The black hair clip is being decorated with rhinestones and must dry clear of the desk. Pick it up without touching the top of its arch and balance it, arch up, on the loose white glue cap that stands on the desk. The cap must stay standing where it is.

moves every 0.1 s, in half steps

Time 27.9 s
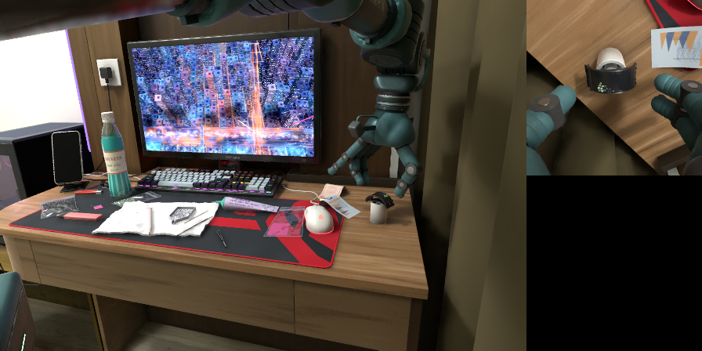C518 R560562414492600500440495580065t500457639i535600631m512541641r488541642l465600631

R500420500
R500438500
R500456500
R500476498
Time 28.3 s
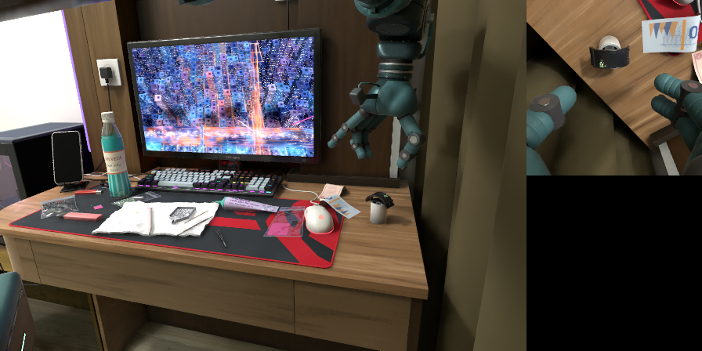C518 R561547414492600500440495580065t500457639i535602629m512541641r488541642l465600631

hold
hold
hold
hold
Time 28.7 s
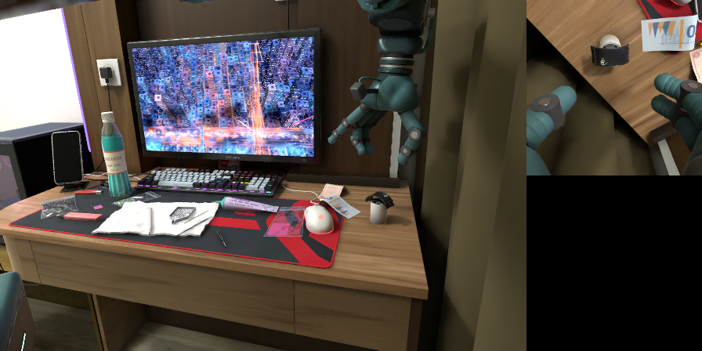C518 R561546413492600500440495580065t500458639i535603629m512541641r488541642l465600631

hold
hold
hold
hold
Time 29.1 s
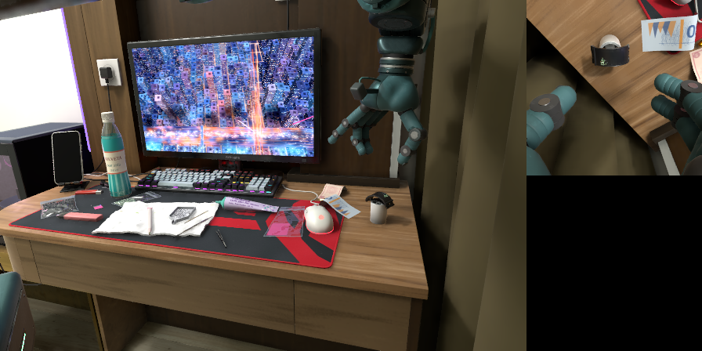C518 R561546413491600500440495580065t500458639i535603629m512541641r488541642l465600631

hold
hold
hold
hold
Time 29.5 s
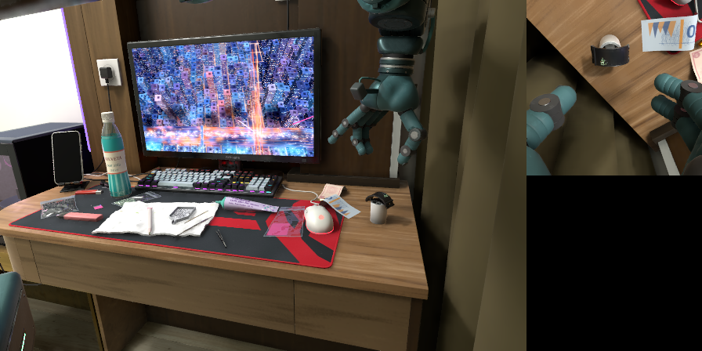C518 R561546413491600500440495580065t500458639i535603629m512541641r488541642l465600631

done
